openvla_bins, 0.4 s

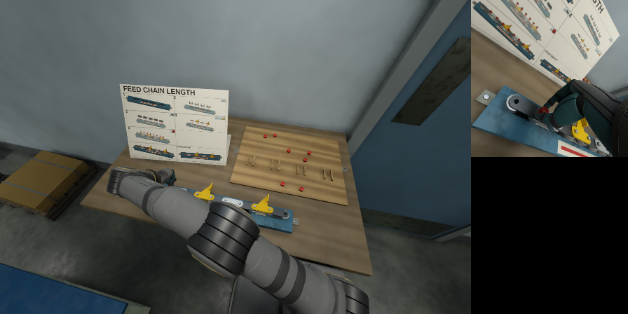R -232 103 668, -1 64 77, 47 -68 57, 5, tips 13 27 105, 13 50 106, 5 38 53. Base. Head 13 50. Camera 1503, 0 -64 -77

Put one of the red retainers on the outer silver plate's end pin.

128 129 129 128 128 128 0 128 128 128 128 128 128 128 128 128 128 128 128 128 128
